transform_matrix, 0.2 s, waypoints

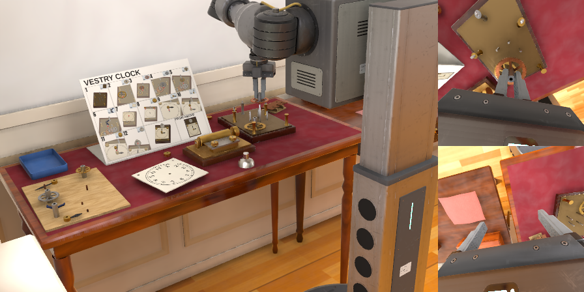R 412 -336 228, 0 0 -100, 0 100 0, 110. L 543 -49 142, 0 0 -100, -77 -64 0, 14. Base. Camera -939 1070 738, 78 -49 -39, -55 -83 -5
right matrix: -1.000 0.000 -0.001 0.412 0.000 1.000 0.000 -0.336 0.001 0.000 -1.000 0.228; gripper: 0.110
left matrix: 0.641 -0.767 -0.002 0.543 -0.767 -0.641 0.004 -0.049 -0.004 -0.001 -1.000 0.142; gripper: 0.014
base: 0.000 0.000 0.000

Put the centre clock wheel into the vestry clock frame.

right matrix: -1.000 0.000 -0.001 0.412 0.000 1.000 -0.001 -0.336 0.001 -0.001 -1.000 0.228
left matrix: 0.640 -0.769 0.000 0.543 -0.769 -0.640 0.000 -0.049 0.000 0.000 -1.000 0.136; gripper: 0.000
